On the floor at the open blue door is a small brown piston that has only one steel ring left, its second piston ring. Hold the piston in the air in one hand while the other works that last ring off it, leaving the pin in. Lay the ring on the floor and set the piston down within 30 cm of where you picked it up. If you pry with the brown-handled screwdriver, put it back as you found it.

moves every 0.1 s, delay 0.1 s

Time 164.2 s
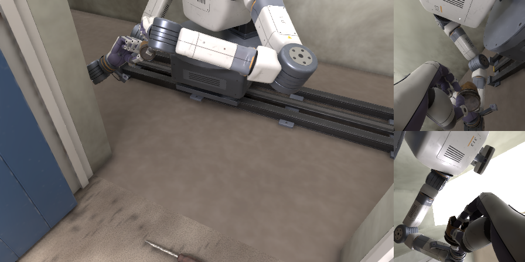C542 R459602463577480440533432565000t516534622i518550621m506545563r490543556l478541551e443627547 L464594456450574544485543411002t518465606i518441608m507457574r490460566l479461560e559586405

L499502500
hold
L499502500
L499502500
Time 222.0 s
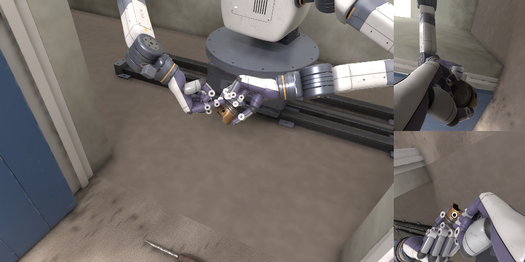C542 R515603395600505498495596471000t522544580i517550625m506544575r490541567l478539560e452554482 L520609393433568472566539436022t518485624i516428624m505467575r490457556l478458551e647579403

R516493504
R517492504i501495498
hold
Ri501493498
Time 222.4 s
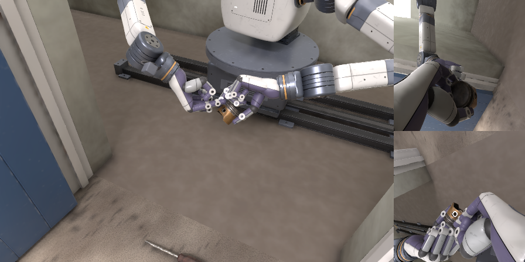C542 R515602396600506498494596471000t522544580i516554626m506544575r490541567l478539560e452552483 L520609393432568472566539435022t519485624i516428624m505468574r490457556l478458551e647579404

Ri501491497
Ri501489497
hold
R517497503501497496500i502488496
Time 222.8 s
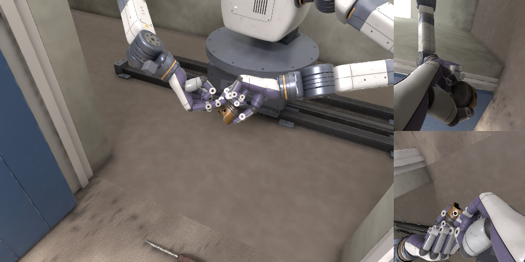C542 R515601396600506498494596471000t522544580i516556627m506544575r490541567l478539560e452552483 L520609393432568472566539435022t519485624i516428624m505468574r490457556l478458551e647579404

R517496503501497494500i502487496
R518496503501497493500i502486496
R519495503501496493500i502486495
R519494504501496493500i503484495 Lm502497503
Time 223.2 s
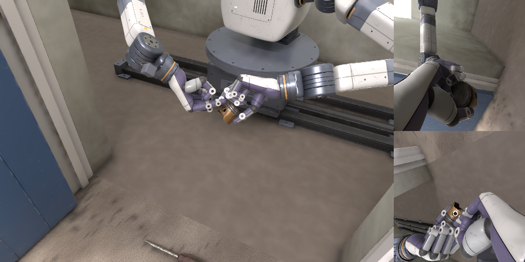C542 R516601396600503498497596472000t522544580i516554626m506544575r490541567l478539560e451554483 L520609393432568472565539435022t519485624i516428624m505468574r490457556l478458551e647579404

R520494504501496492500i503484494 Lm502495505
R520493504500496492500i503481493 Lm502494508
R520493503500496492500i502483494 Lm501496511
R520492503500496493500i501482493 Lm499496512
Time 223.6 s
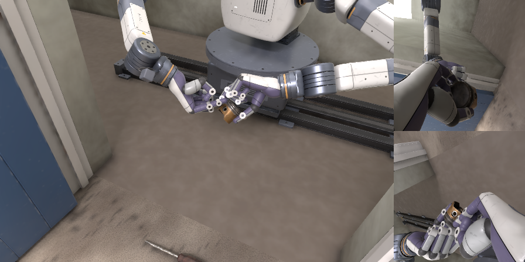C542 R516602396600496500504596473000t522544580i518553626m506544575r490541567l478539560e452557483 L521608393432568472565539435024t518486625i516429624m507466571r490457556l478458551e648579404

R520491503i500483493 Lm498496512
R520491503500497496500i501483493
Ri500482492
hold
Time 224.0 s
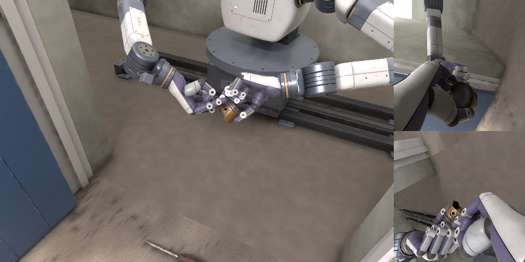C542 R516602396600493501507596473000t522544580i519551625m506544575r490541567l478539560e452559482 L521607393432568472565539435025t519486625i516430624m506464574r490457556l478458551e648579404

Ri504481492
R521490505
R523489505
R524488505
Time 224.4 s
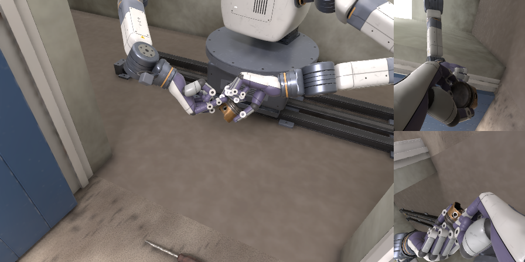C542 R516602396600493500507596473000t522544580i517550625m506544575r490541567l478539560e452560482 L521607394432568472565539435025t519486625i516430624m506464574r490457556l478458551e648579404

R525488505
R526488506
R526488506
R526488506i504481492
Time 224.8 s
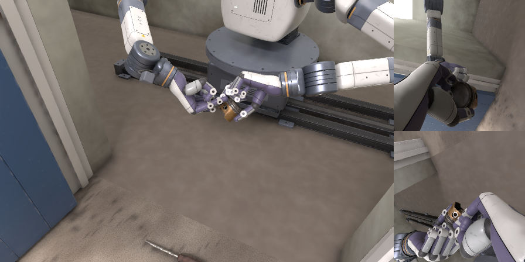C542 R517601396600493500506596473000t522544580i517550625m506544575r490541567l478539560e452559483 L521607394431567473565540435025t519486625i516430624m506464574r490457556l478458551e648578404

R526488505
Ri504480492
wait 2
R527487506i504481492
R528486506
R529486506
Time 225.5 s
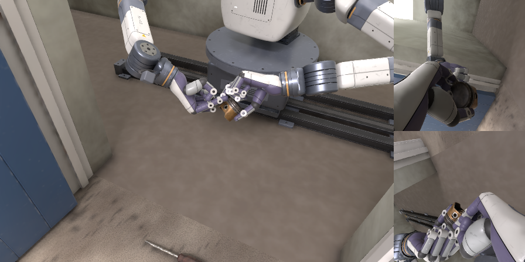C542 R517601396600493500506596473000t521544580i517548625m506544575r490541567l478539560e452559483 L521607394431567473565540435025t519486625i516430624m506464573r490457556l478458551e648578404

R529486506
R530485506
R531485507
hold
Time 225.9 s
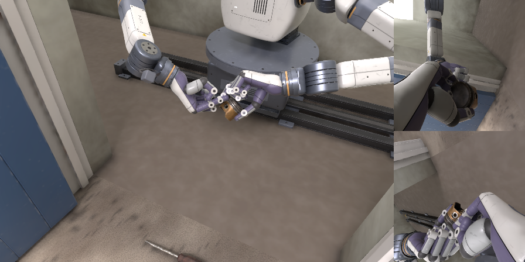C542 R517601396600494499506596473000t521544580i517548625m506544575r490541567l478539560e451558483 L521606394431567473565540435025t519487625i516430624m506464573r490457556l478458551e649578404

Lm499502505
Ri504482492
R530486506 Lm499502505
Lm500499509
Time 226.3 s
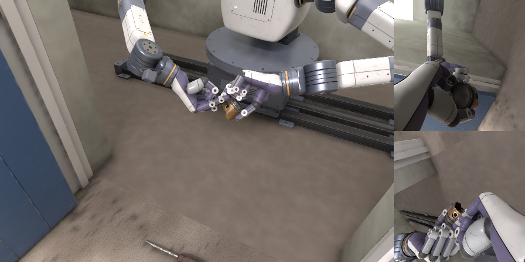C542 R518601397600494500506596473000t521544580i517550625m506544575r490541567l478539560e451558483 L521606394431567472565540435024t520488624i516432624m505466569r490457556l478458551e649578404

Ri505476490 Lm501497512
R522487504i506476489 Lm501496511
R523486504500497498500 Lm500497507
R525485504499498499500i506475488 Lm500497506
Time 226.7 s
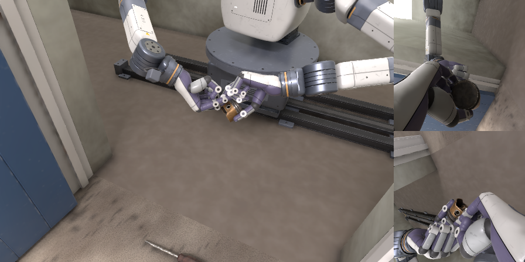C542 R520600397600493501507596473000t521544580i516552626m506544575r490541567l478539560e452558482 L521607393432568473565539435021t516487624i517433624m506469570r490457556l478458551e648578404

R527485504i506475488
R526486505499498497500i506475488
R526487505500497497500
R521488504i507470486
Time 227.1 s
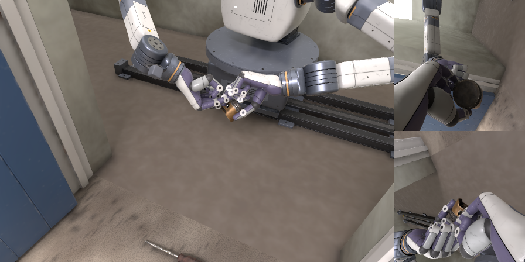C542 R521599398600496501504596473000t521544580i516555627m506544575r490541567l478539560e452556483 L521606394431568473564540435000t516461619i519444620m506469567r490457556l478458551e648578404

Ri508469485
Ri508469484
Ri508469485
hold
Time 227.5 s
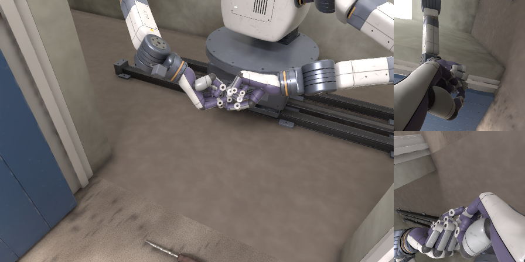C542 R522599398600496502504596472000t521544580i516553626m506543574r490541567l478539560e452556482 L520607394432568473565539435000t516455617i519447619m506469567r490457556l478458551e647578404

R500500500500500500500i508469484 L500500500500500500500
Ri507470485
Ri507473485
hold
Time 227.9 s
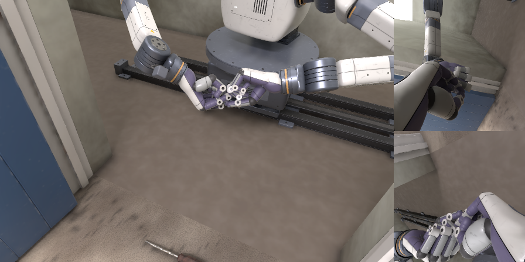C542 R522600398600497503503596472000t521544580i518543623m506543574r490541567l478539560e453556482 L520605394432568474564540434000t516454616i519446620m506468571r490457556l478458551e648578404

hold
hold
hold
Ri506478487
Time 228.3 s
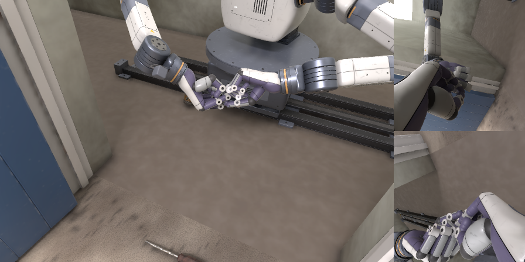C542 R522600398600497503503596472000t521544580i518543623m506543574r490541567l478539560e452556482 L520605394432569474564540434000t516454616i519446620m506468571r490457556l478458551e647578403

Ri506479487
Ri506479488
Ri506480488
Ri505481489
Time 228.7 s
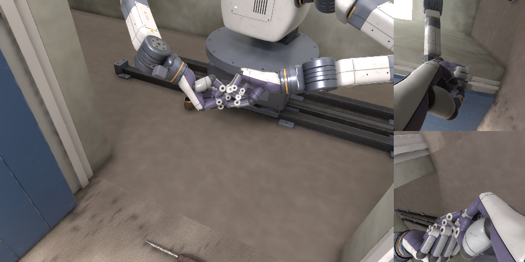C542 R522600398600497503504596472000t521544580i518543623m506543574r490541567l478539560e452556482 L520605394432569474564540434000t516454616i519446620m506468571r490457556l478458551e647578403

hold
Ri505482490
R497497500i505483490
R491497500i505483491
R483497500i504483491
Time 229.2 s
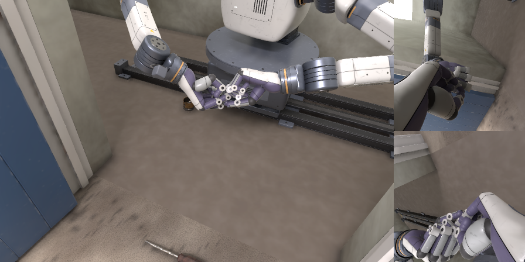C542 R522600398600497503504596472000t521544580i518545623m506544574r490541567l478539560e452556482 L520605394432569474564540434000t516454616i519446620m506468571r490457556l478458551e647578403

R476495499i504482491
R470492498
R467488498
R466486498
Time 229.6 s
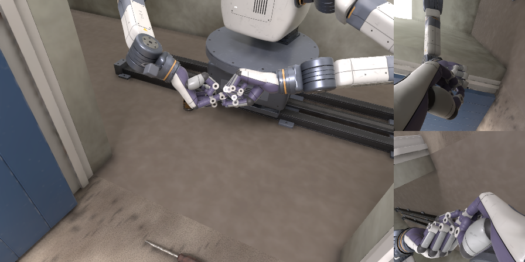C542 R517598398600496504505596473000t521544580i516552626m506544574r490541567l478539560e451556483 L519605394432568474565540435000t516452616i519444620m507464577r490457556l478458551e646578403

R475487500i503485493
R486494500i500502501
R490496500i499505502
R494497500i499504502
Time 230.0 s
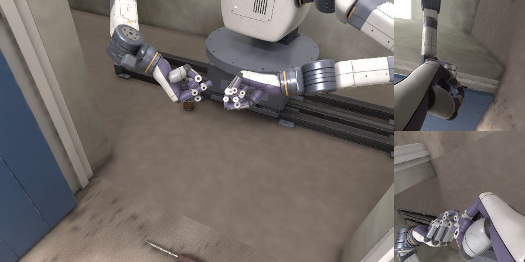C542 R507593397600496502504596472000t521542581i519540622m506544574r490541567l478539560e449555485 L520607394432568473565539435000t515454616i518447620m506465576r490457556l478458551e648578404

hold
hold
R500501500i500502501
hold
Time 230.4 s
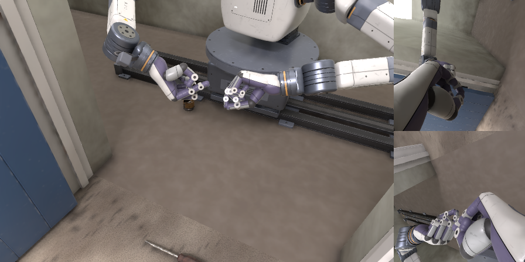C542 R505592397600496502504596472000t521544580i518544623m506544574r490541567l478539560e449554486 L520607394432568473565539435000t515454616i518447620m506465576r490457556l478458551e647578404

Ri500502501
R500501500i499502501
hold
hold
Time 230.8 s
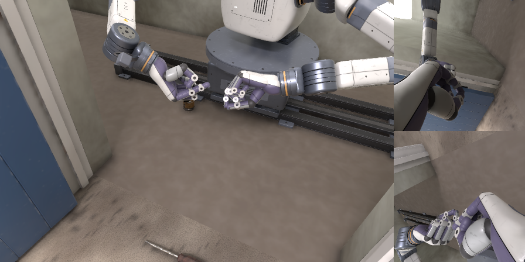C542 R505592397600496502504596472000t521544580i517547624m506544574r490541567l478539560e449554485 L520607394432568473565539435000t515454616i518447620m506465576r490457556l478458551e647578404

hold
B500501500
B498510500
B495525500
B491541500
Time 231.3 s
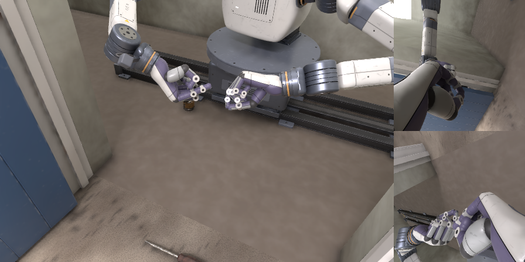C542 R507592396600496502504596472000t521544580i517548624m506544574r490541567l478539560e450554485 L522607393432568473565539435000t515454616i518447620m506465576r490457556l478458551e649578403

B489550500
B489551501
B491546501
B493533500
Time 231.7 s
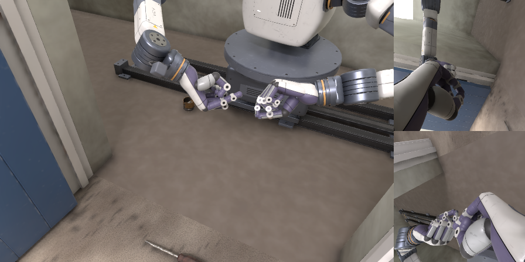C542 R526592387600496502504596473000t521544580i517548624m506544574r490541567l478539560e468554476 L541607383432568473565539435000t515454616i518447620m506465576r490457556l478458551e666578394

B496518500
hold
hold
hold
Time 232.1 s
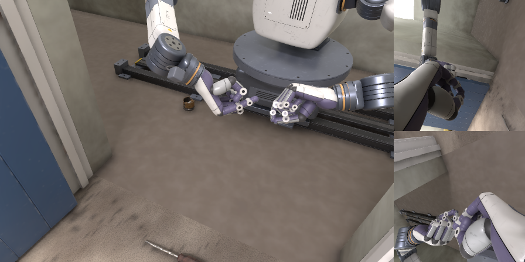C542 R532592383600496502504596473000t521544580i517548624m506544574r490541567l478539560e476554471 L548607380432568473565539435000t515454616i518447620m506465576r490457556l478458551e675578390

hold
hold
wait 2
R499501501502501500500
R497504502504502499500
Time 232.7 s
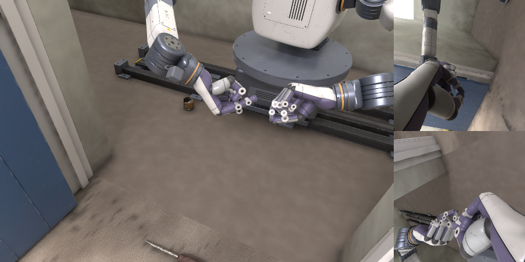C542 R532592383600496502504596473000t521544580i517548624m506544574r490541567l478539560e476554472 L547607380432568473565539435000t515454616i518447620m506465576r490457556l478458551e674578390

R495506504506504499500
R494508505509505498500e494508508
R492509507511507498500e492509509
R489513508514508498500e492509510
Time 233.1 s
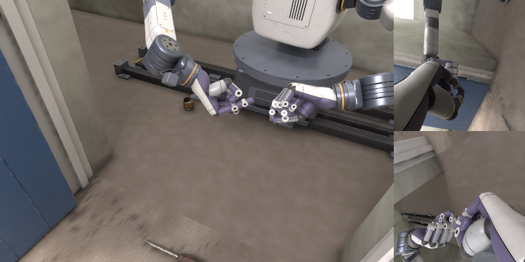C542 R530594385600495497504598480000t521544580i517548624m506544574r490541567l478539560e474556473 L547607380432568473565539435000t515454616i518447620m506465576r490457556l478458551e674578390

R489515510515509497500e491507511
R487517512518511497500e490511514 Le500501500
R486519514520512497500e489512517
R485521516522513497500e489514518
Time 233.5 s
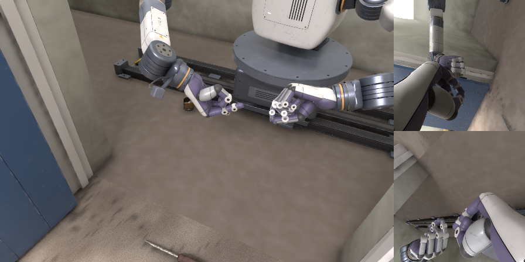C542 R525601389598494480507600505000t521544580i517548625m506544574r490541567l478539560e471560478 L547607380432568473565539435000t515454616i518447620m506465576r490457556l478458551e674579390

R484524518524515496500e489512518
R483525520525516496500e489513520
R482526523527516497500e489514523
R482528526528517497500e489517524
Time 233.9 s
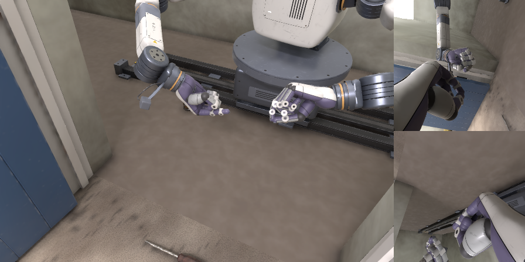C542 R518611395591500458517592536000t521544580i517548625m506544574r490541567l478539560e466565486 L547606380432568473565539435000t515454616i518447620m506465576r490457556l478458551e674578390

R482528529529519497500e489516526
R482528532530520497500e489513530
R482529534531520497500e491513529
R482529536532521498500e492512530
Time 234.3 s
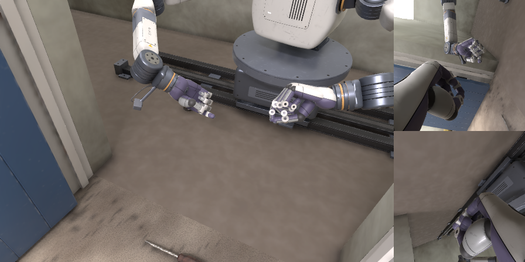C542 R509624407577519439534570564000t521544580i517548624m506544574r490541567l478539560e461571497 L547607380432568473565539435000t515454616i518447620m506465576r490457556l478458551e674579390

R483528538532521498500e494513531
R484528541533522499500e495513533
R485527544533523499500e496511534
R486524544532523499500e496506533
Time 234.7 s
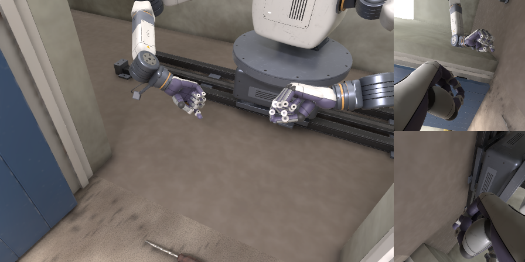C542 R501637423557548433557536574000t521544580i517548625m506544574r490541567l478539560e458576510 L547607380432568473565539435000t515454616i518447620m506465576r490457556l478458551e674578390

R487522546532523499500e498507533
R489520546531522500500e499506533
R489518547531523501500e500504533
R490516546530523502500e501502532
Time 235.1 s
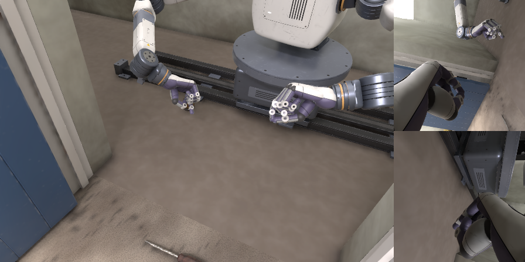C542 R495647442536576446579506561000t521544580i517548625m506544574r490541567l478539560e457579524 L547607380432568473565539435000t515454616i518447620m506465576r490457556l478458551e674579390

R492512544528522502500e502501531
R494510543527522502500e503500529
R495508542526522502500e503498527
R496506539524520502500e504498526
